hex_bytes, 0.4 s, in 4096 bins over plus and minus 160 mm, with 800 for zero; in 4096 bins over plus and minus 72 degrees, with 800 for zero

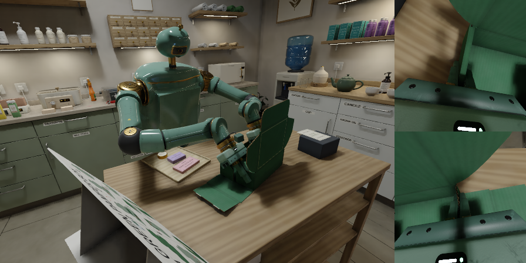R 154 401 526, 48 73 -48, -70 0 -71, 2. L 284 414 710, 34 87 -36, -73 0 -69, 10. Camera 444, -2 38 92, 100 5 0

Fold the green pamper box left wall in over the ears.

7FF8007FF800800800FF67FD7D680687681B83FC70
